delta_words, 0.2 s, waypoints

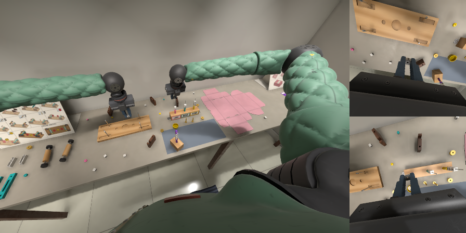R -7 497 597, -11 95 30, 95 1 33, 13. L -265 496 438, 0 100 0, 96 0 29, 13. Base. Head -17 49. Camera 699, 0 76 65, 100 0 0

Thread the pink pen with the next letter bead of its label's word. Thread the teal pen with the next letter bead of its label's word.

R right 13 down 4 near 5 tipaway 0 close 4 L right 16 up 4 away 6 tipaway 0 close 4 B500500500 E504499
